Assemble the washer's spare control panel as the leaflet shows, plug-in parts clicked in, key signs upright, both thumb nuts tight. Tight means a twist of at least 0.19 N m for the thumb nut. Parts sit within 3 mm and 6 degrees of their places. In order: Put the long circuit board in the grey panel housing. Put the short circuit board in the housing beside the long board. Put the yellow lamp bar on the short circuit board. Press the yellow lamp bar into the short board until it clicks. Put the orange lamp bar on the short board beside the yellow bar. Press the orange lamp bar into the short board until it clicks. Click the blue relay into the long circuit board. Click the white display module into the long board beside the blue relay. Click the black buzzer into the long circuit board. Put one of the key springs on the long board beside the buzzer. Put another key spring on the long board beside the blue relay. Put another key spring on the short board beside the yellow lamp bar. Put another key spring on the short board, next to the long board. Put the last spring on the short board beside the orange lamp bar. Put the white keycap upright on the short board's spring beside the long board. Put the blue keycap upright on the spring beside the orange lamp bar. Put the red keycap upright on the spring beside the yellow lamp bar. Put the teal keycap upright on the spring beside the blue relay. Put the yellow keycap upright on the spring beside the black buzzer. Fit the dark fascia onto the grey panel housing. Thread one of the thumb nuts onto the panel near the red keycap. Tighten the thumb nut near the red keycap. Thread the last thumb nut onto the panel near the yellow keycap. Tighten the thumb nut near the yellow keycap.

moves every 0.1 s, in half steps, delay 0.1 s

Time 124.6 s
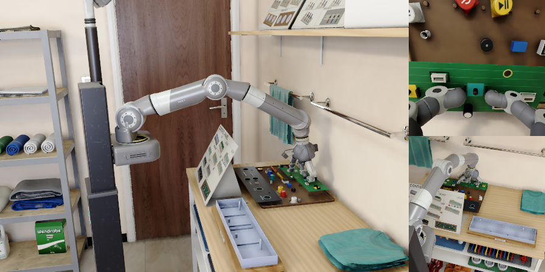C514 R610665675515599506485496599025t500473658i530616664m500521661r470625657e511558676

R430492398
R430492398
R430492398
R430492398
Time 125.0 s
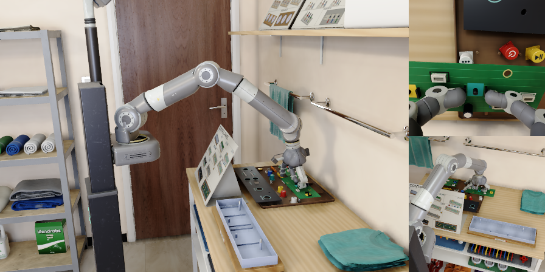C514 R594663652516599507485496599025t500473658i530616664m500521661r470625657e503542664

R430492398
R430492398
R430492398
R430494398
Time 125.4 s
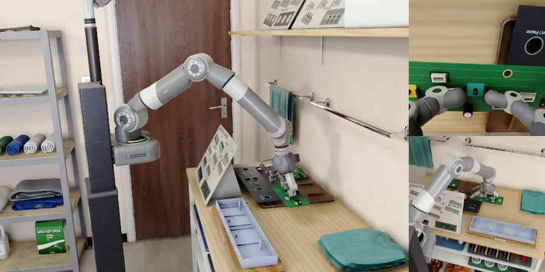C514 R579661629515599507485496599025t500473658i530616664m500521661r470625657e495534650

R429494400e463482450
R429492400e464486453
R432490399e461490449
R430492398e462494448
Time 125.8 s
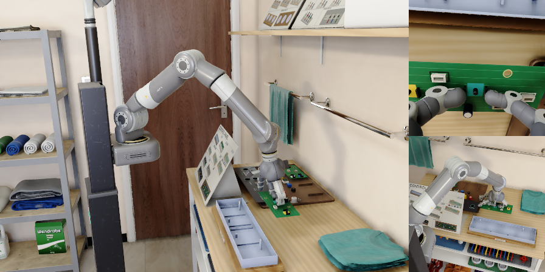C514 R563660606515599507484496599025t500473658i530616664m500521661r470625657e486529638

R430494398e463498450
R432494399e463500450
R433492401
R435494407e455508444
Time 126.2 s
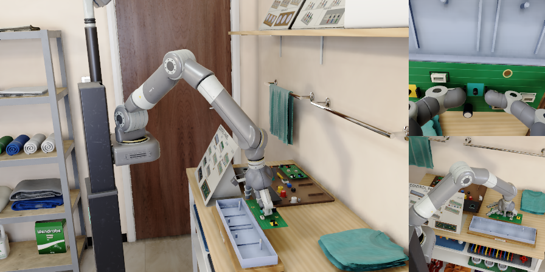C514 R548658583515599507484496599025t500473658i530616664m500521661r470625657e477528627

R442498419e453514444
R451502429e458516448
R463508446e465518456
R473514459e473520463
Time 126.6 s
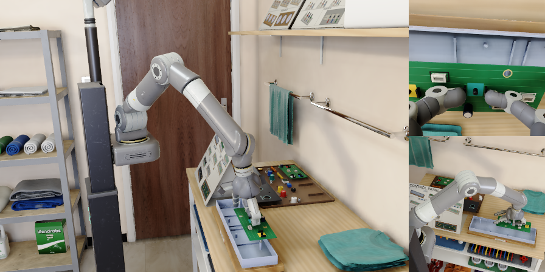C514 R535658566515599507485495599025t500473659i530616664m500521661r470625657e467531615

R481514474
R488510483
R495506491
R498504495
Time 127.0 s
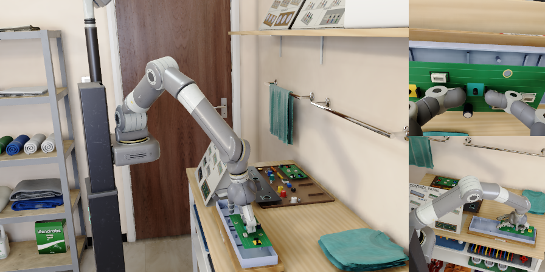C514 R532661560515599507485496599025t500473659i530616664m500521661r470625657e463534609

R497502497
hold
hold
hold
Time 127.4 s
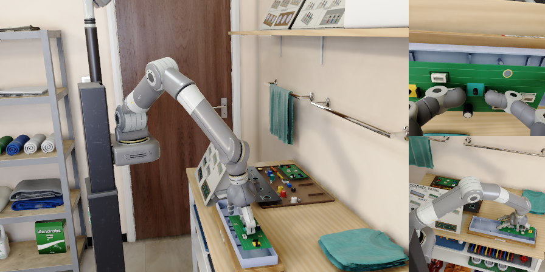C514 R531662559515599507485496599025t500473659i530616664m500521661r470625657e463535609

hold
R501508503
R503518503498500499500
R503524503
R502522501498500499500
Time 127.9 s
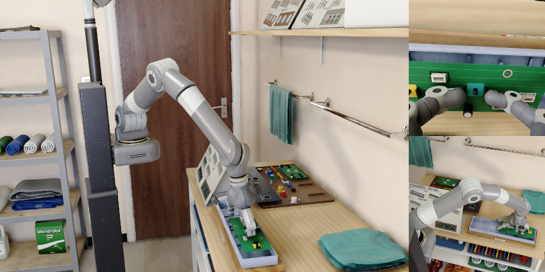C514 R532664560515599506485496599025t500473659i530616664m500521661r470625657e463536608

R500522500
R498522499
R498522499
R500520500
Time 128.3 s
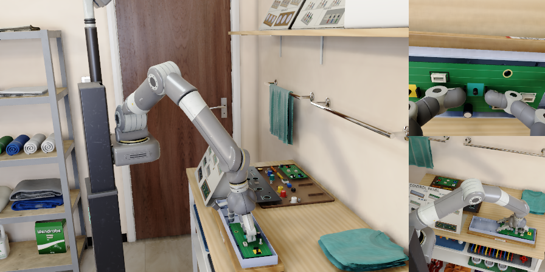C514 R532670560515599506485497599025t500473659i530616664m500521661r470625657e464538607

R500514500
R500510500
hold
hold
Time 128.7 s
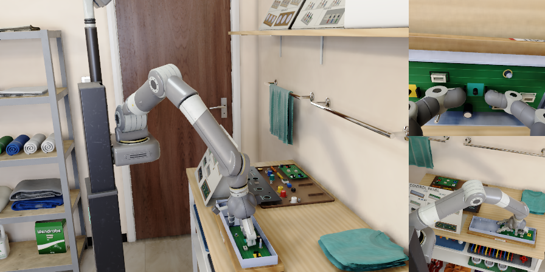C514 R532673560515599506485497599025t500473659i530616664m500521661r470625657e465541606

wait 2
Rt500505498i500502498m500492496
Rt500501500i500501500m500499500
Rt500498500i500500501m500502500
Rt500497500i500498501m500503500
Rt500495500m500505500
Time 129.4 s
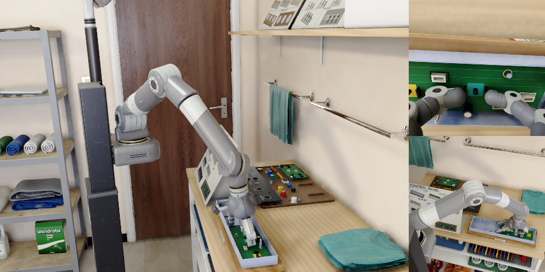C514 R532673560515599505485497599025t500473659i530618663m500521661r470625657e465541606

Rt500495500i500504497m500508500
Rt500497499i500507494m500506499
Ri500507495
Ri500503497
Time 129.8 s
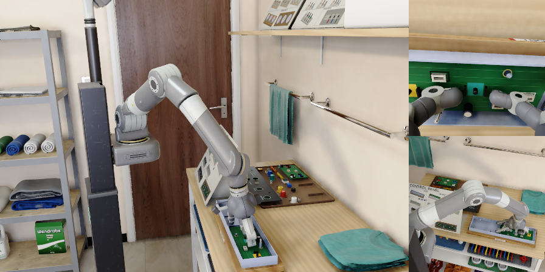C514 R532673560515599505485497599037t500468658i530621660m500529661r470625657e465541606

Rt500501500i500505496
R500492500
R500478500
R502454505
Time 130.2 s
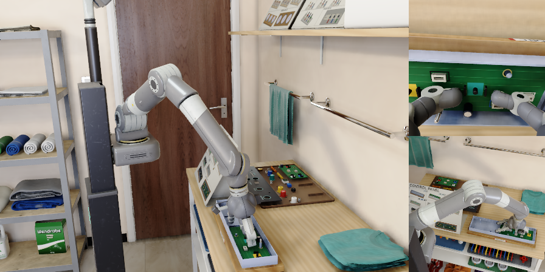C514 R532672560515599505485497599038t500468658i530623659m500530660r470625657e465540606

R504430515
R518432543
R533462583
R545488608501498503500
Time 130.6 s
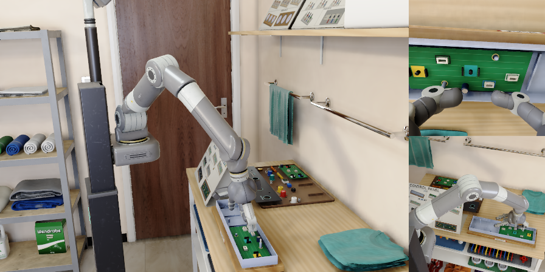C514 R533660564516599505485497599038t500469658i530624657m500530660r470625657e463531612

R549498615
R547500614
R544502615
R546502616499498502500
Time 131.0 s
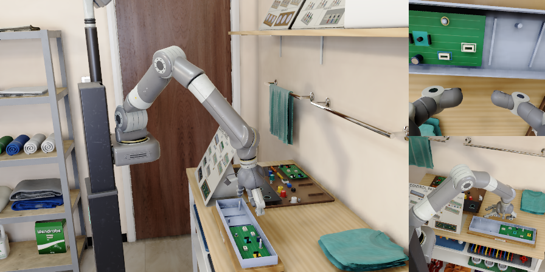C514 R544658589515599506484497599038t500469658i530624657m500530660r470625657e469525623

R546504616
R548504616
R546504616
R544504615500498500500
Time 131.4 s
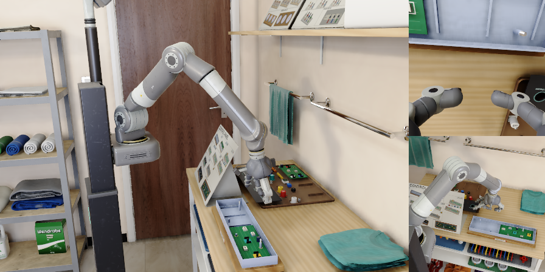C514 R554659615514599505483497599038t500469658i530624657m500530660r470625657e477522635

R545504613
R547506614
R546506616502498501500e539510564
R546506616e536512567
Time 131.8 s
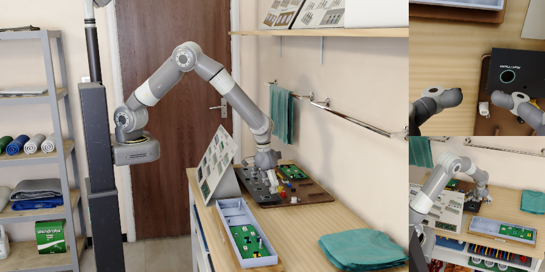C514 R564660640514599505483497598038t500469658i530624657m500530660r470625657e485523648

R547506614500498500500e533516563
R544506615
R545504613
R547506614500498500500
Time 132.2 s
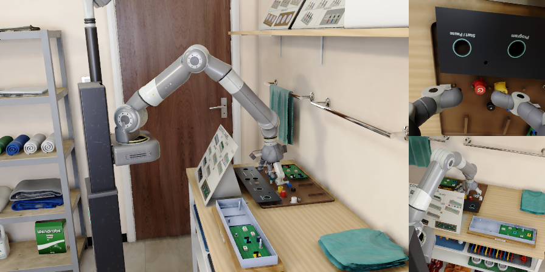C514 R575662666513599506482497598038t500469658i530624657m500530660r470625657e493527663

R546506616
R546506616500498500500
R546506616
R547506614
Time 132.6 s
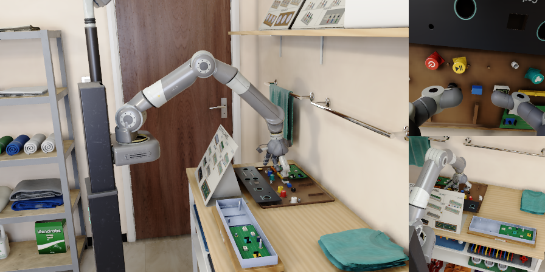C514 R585663692512599505480497598038t500469658i530624657m500530660r470625657e499534677

R545506613500498500500
R544506610
R542508605
R536510589
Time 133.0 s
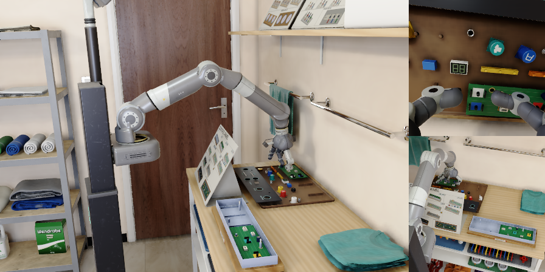C514 R595664717511599505480497598038t500469658i530624657m500530660r470625657e505546692

R529514572
R522516554
R515516535
R511512520
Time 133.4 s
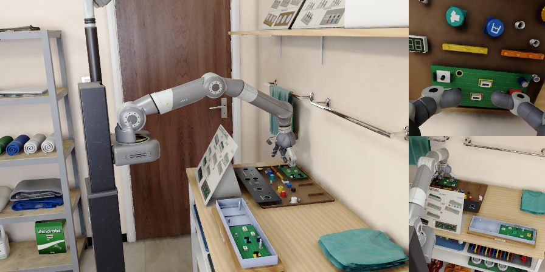C514 R602667734511599505480497598038t500469658i530625657m500530660r470625657e508560702

R506508511
R504504506500498500500
R503502503
R501502503
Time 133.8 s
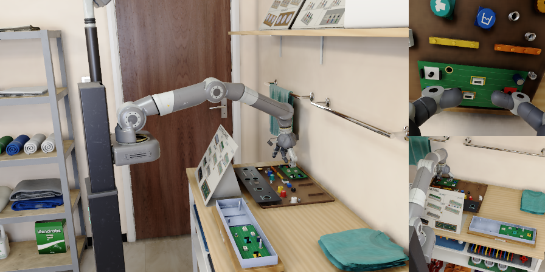C514 R604669738511599505479497598038t500469658i530625657m500530660r470625657e509565704

hold
hold
hold
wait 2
R501500498
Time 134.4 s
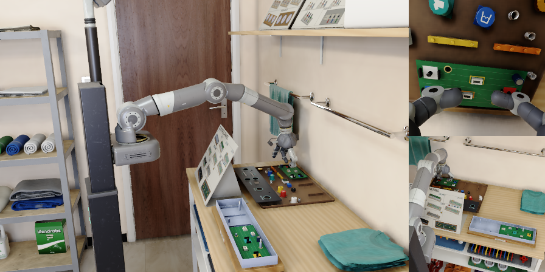C514 R604670738511599505479497598038t500469658i530625657m500530660r470625657e509566704

hold
hold
hold
R499512502t500505500m500495500
R500526504500502500500
